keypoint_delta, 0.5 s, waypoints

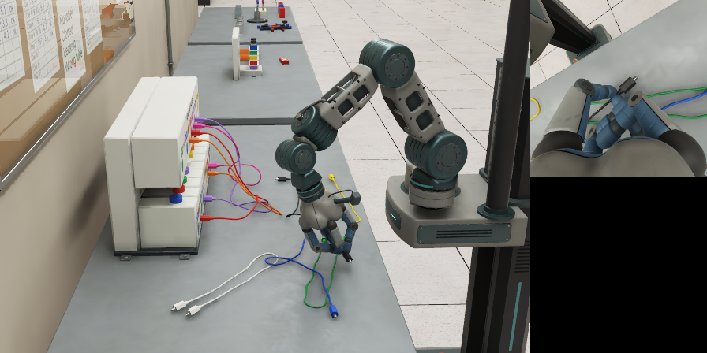R 166 756 1436, 40 92 6, -86 39 -32, 0, tips 0 -17 155, -23 0 94, 0 -3 146, 16 0 123. Base. Camera 789, 0 37 93, 100 1 0

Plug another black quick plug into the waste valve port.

R522466511458518492445512496t500509495i500500503m500497500r504500494 B500500500
